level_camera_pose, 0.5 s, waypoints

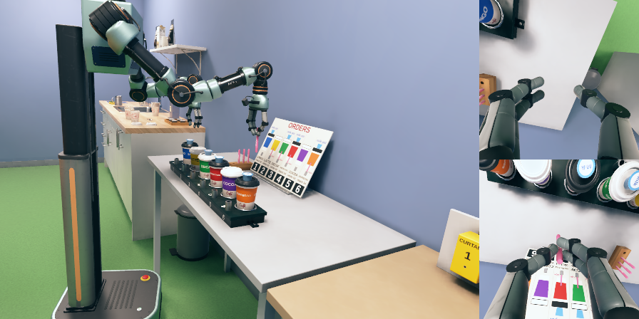R 82 197 1258, 0 100 0, -66 0 75, 0, tips 0 -10 146, 12 4 146, -12 10 147. L -239 257 1760, 0 100 0, -65 0 76, 45, tips 0 32 145, 12 -31 147, -12 -31 146. Base. Camera 459, 2 24 97, 100 -7 0
R521549564500600500434500575000t500500500i500500500m500500500 L440564690500600500435500576045t500500500i500500500m500500500 B500500500

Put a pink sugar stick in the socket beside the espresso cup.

R520549564500600500434500575000t500503499m500496499 Lm500501500 B522512332
